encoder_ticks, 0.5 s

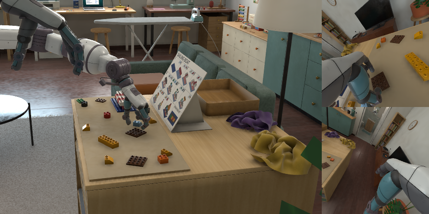R joints 108 66 -47 113 -102 101 -141, 632 -366 486, -1 0 -100, 100 0 -1, 119, tips 21 -14 152, 30 130 154, 6 130 155. L joints 95 60 -86 91 85 -43 -6, 788 328 48, 0 1 -100, -81 59 1, 37, tips 22 -18 143, 23 -98 144, 8 -55 93. Torso joints 491. Base. Camera 909 -1314 736, -1 94 -35, 100 2 2
3272,2800,1515,3333,885,3192,448,119,21,-14,152,30,130,154,6,130,155,3134,2726,1064,3080,3012,1555,1978,37,22,-18,143,23,-98,144,8,-55,93,491,0,0,2048

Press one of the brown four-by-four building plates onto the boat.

3272,2800,1515,3333,885,3192,448,119,21,-14,152,30,130,154,6,130,155,3109,2717,1062,3070,2998,1579,1980,38,22,-18,143,23,-98,144,8,-55,93,491,0,0,2048
